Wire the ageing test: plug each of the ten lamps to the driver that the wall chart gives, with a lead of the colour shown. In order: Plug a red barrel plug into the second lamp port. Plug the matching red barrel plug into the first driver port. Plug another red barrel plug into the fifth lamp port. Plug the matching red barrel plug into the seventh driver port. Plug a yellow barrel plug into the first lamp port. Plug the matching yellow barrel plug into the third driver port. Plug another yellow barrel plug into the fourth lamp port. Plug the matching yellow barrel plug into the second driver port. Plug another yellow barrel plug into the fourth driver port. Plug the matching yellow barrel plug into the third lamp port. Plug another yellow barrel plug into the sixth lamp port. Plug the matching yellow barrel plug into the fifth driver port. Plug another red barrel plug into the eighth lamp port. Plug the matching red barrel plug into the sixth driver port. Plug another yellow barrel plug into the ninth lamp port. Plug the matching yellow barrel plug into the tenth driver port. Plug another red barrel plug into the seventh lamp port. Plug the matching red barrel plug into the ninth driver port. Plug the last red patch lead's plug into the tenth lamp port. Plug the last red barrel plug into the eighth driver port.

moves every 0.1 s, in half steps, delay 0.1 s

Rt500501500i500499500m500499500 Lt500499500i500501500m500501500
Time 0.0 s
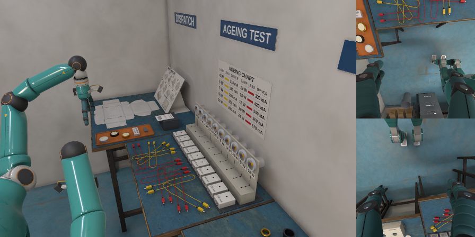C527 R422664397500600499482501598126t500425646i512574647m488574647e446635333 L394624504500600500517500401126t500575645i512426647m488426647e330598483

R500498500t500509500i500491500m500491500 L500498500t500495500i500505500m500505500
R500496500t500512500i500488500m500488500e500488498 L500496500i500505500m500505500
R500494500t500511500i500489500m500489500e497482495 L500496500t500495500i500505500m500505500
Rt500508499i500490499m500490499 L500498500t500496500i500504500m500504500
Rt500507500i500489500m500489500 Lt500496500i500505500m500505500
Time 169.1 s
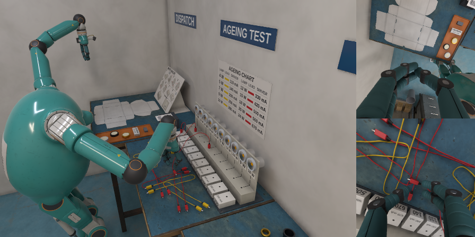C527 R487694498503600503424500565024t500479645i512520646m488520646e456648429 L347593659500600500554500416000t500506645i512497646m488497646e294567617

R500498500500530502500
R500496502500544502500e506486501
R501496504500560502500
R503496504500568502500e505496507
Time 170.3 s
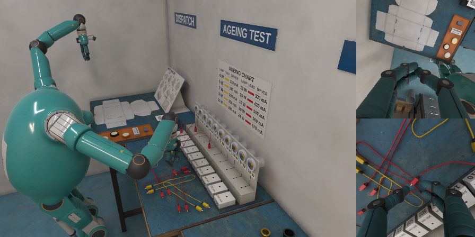C527 R488693500502600498547500588024t500479645i512520646m488520646e459646433 L347593659500600500554500416000t500506645i512497646m488497646e294568617

R503502504500564498500
R500504502500552500500
R500502502500536500500
R500500500500524500500
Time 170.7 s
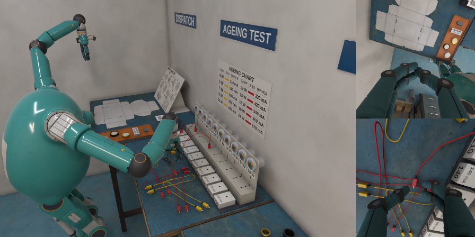C527 R488694501502600497580500560024t500479645i512520646m488520646e459645434 L347593659500600500554500416000t500506645i512497646m488497646e294568617

R500500500
hold
hold
hold
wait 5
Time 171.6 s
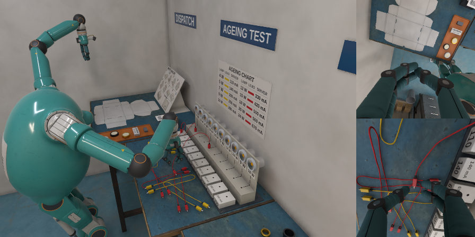C527 R488694501502600497584500554024t500479645i512520646m488520646e459646435 L347593659500600500554500416000t500506645i512497646m488497646e294568617

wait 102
R500512500
R502524498498502500500
R504538497
R504546497
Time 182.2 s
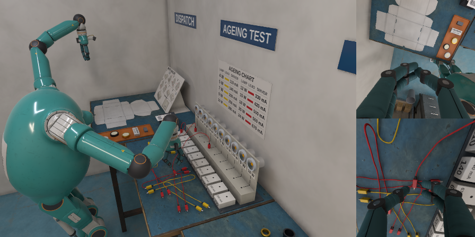C527 R488696501502600496584501554024t500479645i512520646m488520646e459647435 L347593659500600500554500416000t500506645i512497646m488497646e294568617

R502544498498500500500
R502534500
R500524500
R500518500
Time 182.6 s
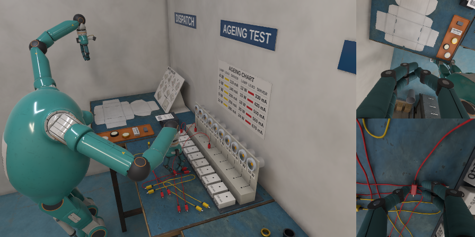C527 R489706501501600495584502554024t500479645i512520646m488520646e458650435 L347593659500600500554500416000t500506645i512497646m488497646e294568617

R500512500
R500510500
hold
hold
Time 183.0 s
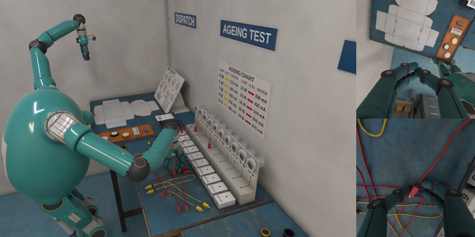C527 R489707501502600495584501554024t500479645i512520646m488520646e457651435 L347593659500600500554500416000t500506645i512497646m488497646e294567617

Rt500500501
hold
hold
Rt500499501
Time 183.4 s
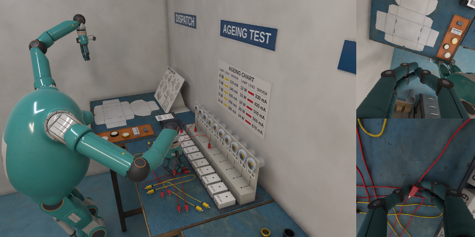C527 R489707501501600495584502554024t500479645i512520646m488520646e457651435 L347593659500600500554500416000t500506645i512497646m488497646e294567617

hold
hold
hold
R500504500
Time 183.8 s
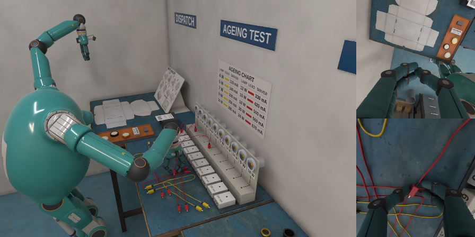C527 R489707501501600495584502554024t500479645i512520646m488520646e458651436 L347593659500600500554500416000t500506645i512497646m488497646e294568617

R500500500i500500501
R500490500
R500478500
R500472500i500500499
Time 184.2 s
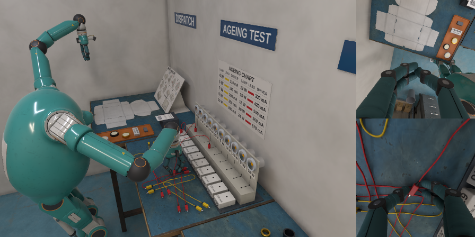C527 R489706501501600495584502554024t500479646i512520647m488520646e458651435 L347593659500600500554500416000t500506645i512497646m488497646e294568617

R500474498i500500499
R500484500t500500499
hold
hold
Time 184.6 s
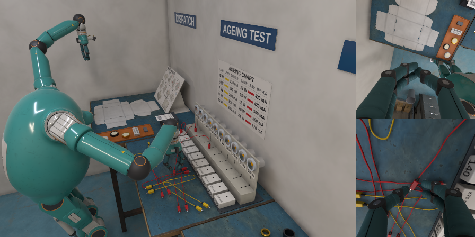C527 R489702500502600495584501554025t500478646i512520646m488520646e458649435 L347593659500600500554500416000t500506645i512497646m488497646e294568617

R500500500
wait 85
R498500500500512500500
R498502500500524498500
R496504501500540498500
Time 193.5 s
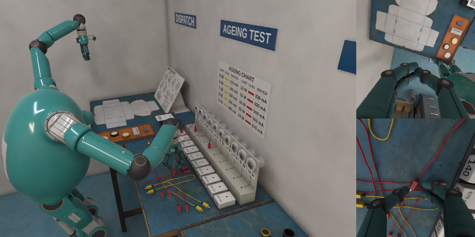C527 R489701501502600495585501553025t500478645i512520646m488520646e458649435 L347593659500600500554500416000t500506645i512497646m488497646e294568617

R494504501500550500500
R494508501500548500500
R496514501500536500500
R498518500500520500500
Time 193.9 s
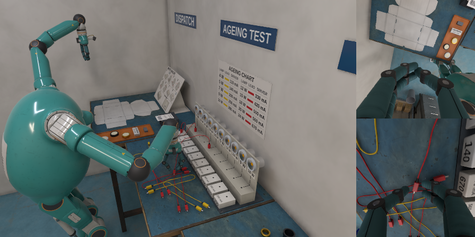C527 R488702501501600494598501521025t500478645i512520646m488520646e458652436 L347593659500600500554500416000t500506645i512497646m488497646e294568617

R500520500
R500518500500502500500
R500514500
R500510500
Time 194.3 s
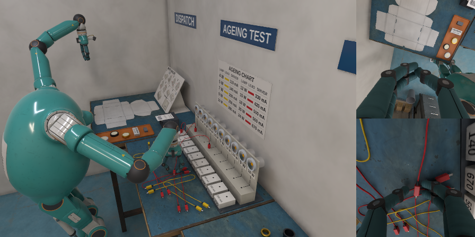C527 R487706501500600494599501511025t500478645i512520646m488520646e457654437 L347593659500600500554500416000t500506645i512497646m488497646e294568617

R500508500
R498506500
R498506500
Rt500502500i500499500m500499500
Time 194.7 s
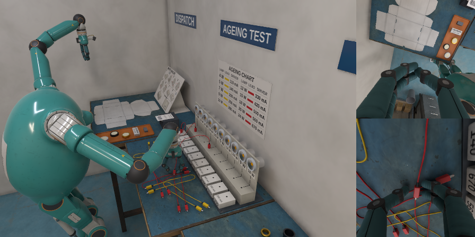C527 R488707501500600494599500511024t500478645i512520646m488520646e456655437 L347593659500600500554500416000t500506645i512497646m488497646e294567617

Rt500505498i500496499m500497499
Rt500507498i500495499m500495499
hold
Rt500496501i500503501m500501501
Rt500495502m500502502
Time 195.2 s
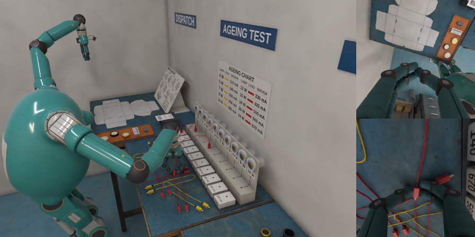C527 R488708501501600494599500511016t500484643i512516645m488518645e456655437 L347593659500600500554500416000t500506645i512497646m488497646e294568617

Rt500501502i500498501m500495501
Rt500505501i500497501m500491501
Rt500504500m500496500
Rt500505500i500495500m500501500
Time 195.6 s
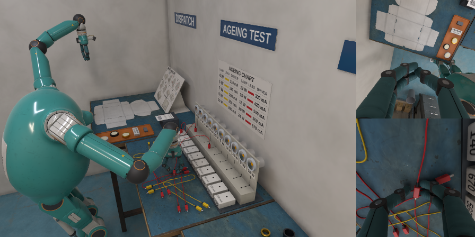C527 R488707501501600494599500511017t500483645i512516646m488518647e456655437 L347593659500600500554500416000t500506645i512497646m488497646e294567617

Rt500504500i500495500m500501499
Rt500503499i500498499m500495499
Rt500507497i500495498m500490498
Rt500510495i500492497m500487497
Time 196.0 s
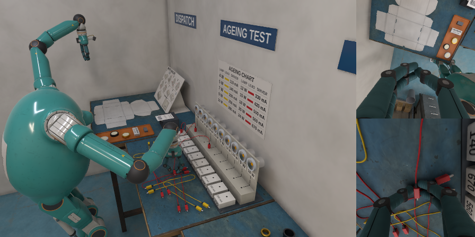C527 R488707501501600494599500511011t500488645i512512647m488518646e456655437 L347593659500600500554500416000t500506645i512497646m488497646e294568617

hold
Rm500490497
hold
hold
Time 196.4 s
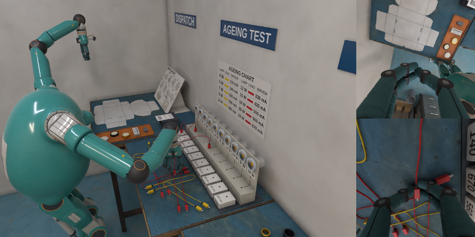C527 R488708501501600494599500511006t500490644i512511646m488515646e456655437 L347593659500600500554500416000t500506645i512497646m488497646e294568617

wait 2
R496504499
R496500499
R498494498
R498486500
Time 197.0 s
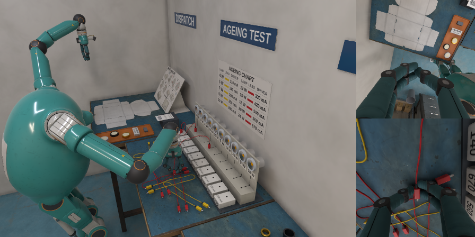C527 R488707501501600494599500511006t500490644i512511646m488514646e456655437 L347593659500600500554500416000t500506645i512497646m488497646e294568617

R500478500
R500474500
R500476500
hold
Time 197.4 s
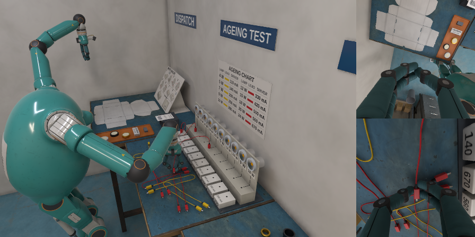C527 R487704501500600494599500511006t500489644i512511646m488514646e457653436 L347593659500600500554500416000t500506645i512497646m488497646e294568617

hold
R500500500
R500500500
hold
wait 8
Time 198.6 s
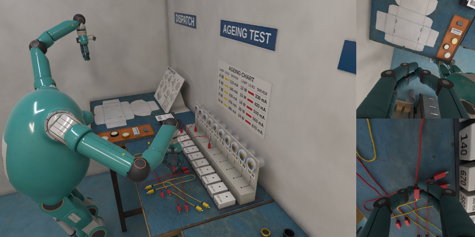C527 R487702501500600494599501511006t500489644i512511646m488514646e458652437 L347593659500600500554500416000t500506645i512497646m488497646e294568617

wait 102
R502494498503502495500
R503488495506506491500
R507476493511514484500
R510468488519522474500e484484450
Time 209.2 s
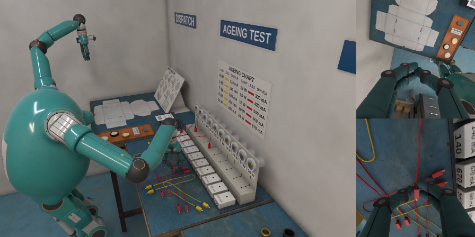C527 R488700500505600497600495508006t500489644i512511646m488513646e457652435 L347593659500600500554500416000t500506645i512497646m488497646e294568617

R517462484529532464500
R525460483537538458500
R534462485542538457500
R540466486547536458500
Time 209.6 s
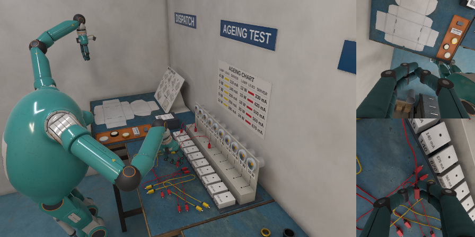C527 R493692498533593515593470480006t500489644i512511646m488513646e451650421 L347593659500600500554500416000t500506645i512497646m488497646e294568617

R546472487551534459500
R551478490555532460500
R553486491558530464500
R555492491560526466500
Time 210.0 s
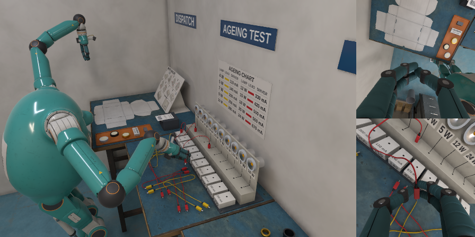C527 R503686496561573533576460448006t500489644i512511646m488513646e438656410 L347593659500600500554500416000t500506645i512497646m488497646e294568617

R558500493563522467500
R558506495565518467500
R556514497563514469500
R555522499558510474500
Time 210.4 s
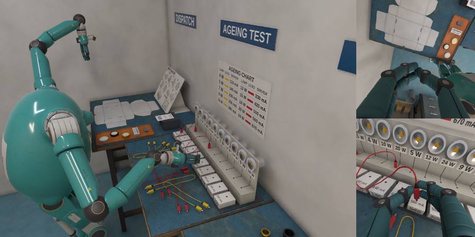C527 R516684495581537546557475421006t500489644i512511646m488513646e421677413 L347593659500600500554500416000t500506645i512497646m488497646e294568617

R548524505545506479500
R536522507532502486500
R524518506517502493500
R513510504507502496500
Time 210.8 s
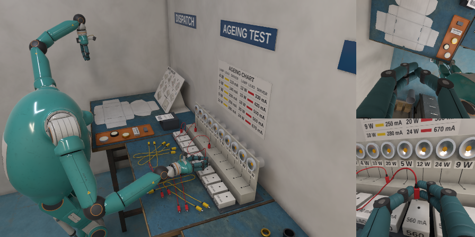C527 R526688496586506550550497414006t500489644i512511646m488513646e413689426 L347593659500600500554500416000t500506645i512497646m488497646e294568617

R505504503
hold
hold
hold
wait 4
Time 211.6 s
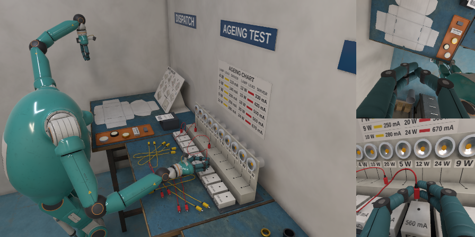C527 R527689497587505550550498413006t500489644i512511646m488513646e413691429 L347593659500600500554500416000t500506645i512497646m488497646e294568617

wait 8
R502504498
R502508498
R501514496498498500500
R501516496
R501512496
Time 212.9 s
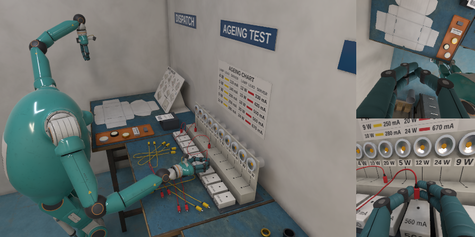C527 R527691496586505550550497414006t500489644i512511646m488513646e413690428 L347593659500600500554500416000t500506645i512497646m488497646e294568617

R502508498
R500504500
hold
hold
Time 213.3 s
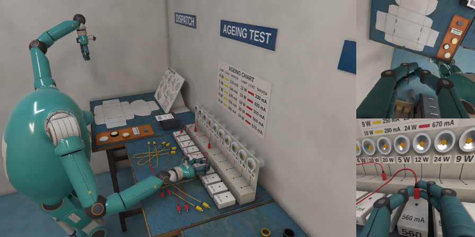C527 R528693496586505550551497414006t500489644i512511646m488513646e413690428 L347593659500600500554500416000t500506645i512497646m488497646e294568617

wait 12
R500502500
R500504500500502502500
R500506500
R500510500
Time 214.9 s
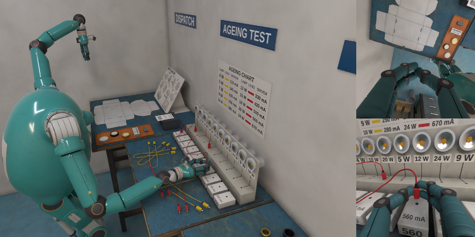C527 R527693496587506550550498413006t500489644i512511646m488513646e413691428 L347593659500600500554500416000t500506645i512497646m488497646e294568617

R500516500
R500514500
R500508500
R500504500
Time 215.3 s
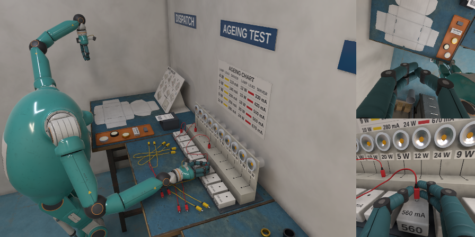C527 R528696496587506550550498413006t500489644i512511646m488513646e412691429 L347593659500600500554500416000t500506645i512497646m488497646e294568617

hold
R500502500
hold
hold
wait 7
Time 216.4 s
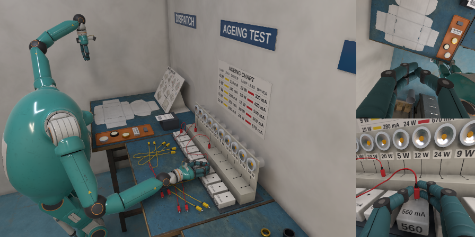C527 R527696496587506550550498413006t500489644i512511646m488513646e412691430 L347593659500600500554500416000t500506645i512497646m488497646e294568617

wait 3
R500504500t500510496i500492497m500489497
R500508500t500511495m500489496
R498512500
R498518500i500492497
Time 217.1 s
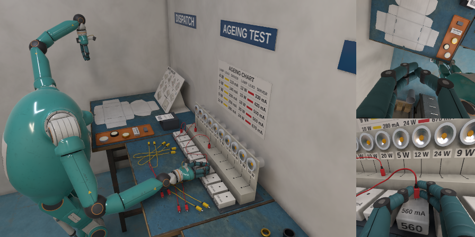C527 R527697496587505550550497413006t500489644i512511646m488513647e412691430 L347593659500600500554500416000t500506645i512497646m488497646e294568617

R500520498
R500522498
hold
hold
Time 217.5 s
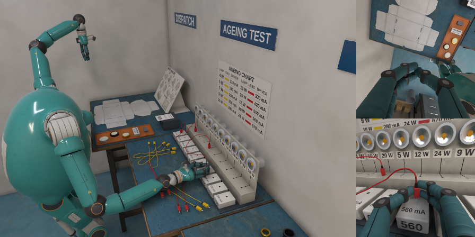C527 R527698496587504550550497413006t500489644i512511646m488513647e412692430 L346593659500600500554500416000t500506645i512497646m488497646e294567617

R500512500
R500506500
R500504500
hold
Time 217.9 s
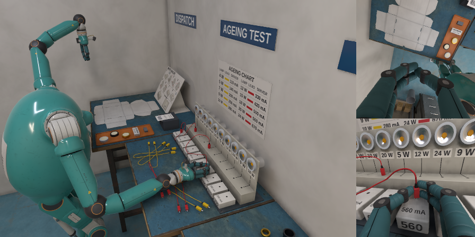C527 R527697496587505550550497413006t500489644i512511646m488513647e412692430 L347593659500600500554500416000t500506645i512497646m488497646e294568617

hold
hold
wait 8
R500508500
R500512500
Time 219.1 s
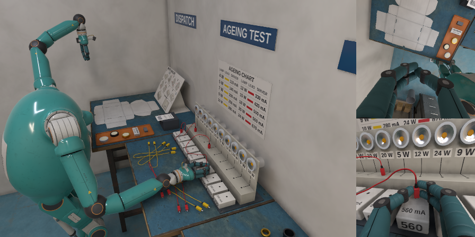C527 R527697496587505550550497413006t500489644i512511646m488513647e412692430 L347593659500600500554500416000t500506645i512497646m488497646e294568617

R500518500
R500522500
R500526500
R500526500
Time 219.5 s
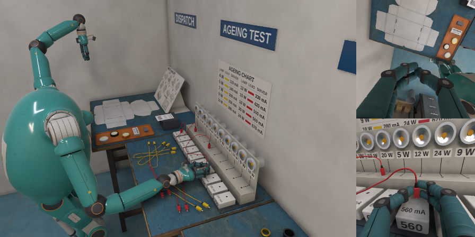C527 R528698496587504550550497413006t500489644i512511646m488513647e412692431 L346593659500600500554500416000t500506645i512497646m488497646e294567617

hold
hold
R498508500
R498500500
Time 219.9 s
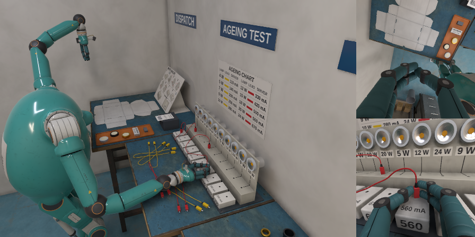C527 R528699496587504550550497413006t500489644i512511646m488513646e412692431 L347593659500600500554500416000t500506645i512497646m488497646e294568617

R498500500
R498500500
hold
hold
hold
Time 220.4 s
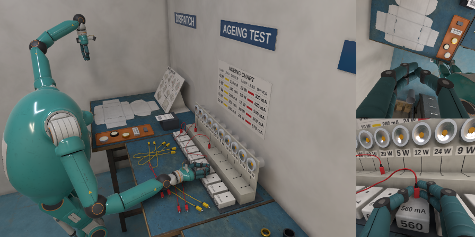C527 R528699496587506550550497413006t500489644i512511646m488513647e412692430 L347593659500600500554500416000t500506645i512497646m488497646e294568617

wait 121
Rt500504498i500497498m500495498
Rt500495500i500505500m500502499
Rt500490501i500509500m500506500
Rt500489501i500509501m500506500
R500498500t500493501m500505500
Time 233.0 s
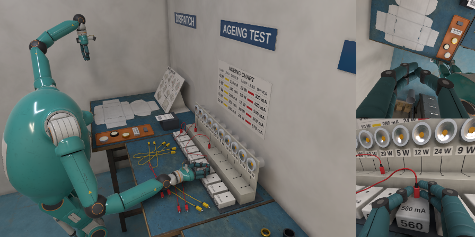C527 R527699496587506550550498413013t500485644i512515646m488516646e412692430 L347593659500600500554500416000t500506645i512497646m488497646e294568617

Ri500502500
Rm500501500
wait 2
R498498498
R491496496
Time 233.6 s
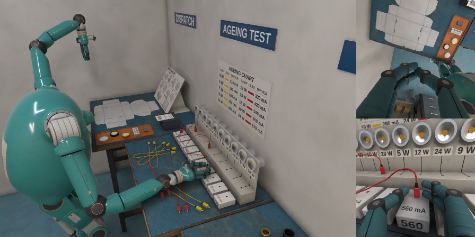C527 R527699496587506550550498413025t500478645i512520646m488520646e412692430 L347593659500600500554500416000t500506645i512497646m488497646e294568617

R486496493
R486492491
R482486491498500498500
R471470489491500498500
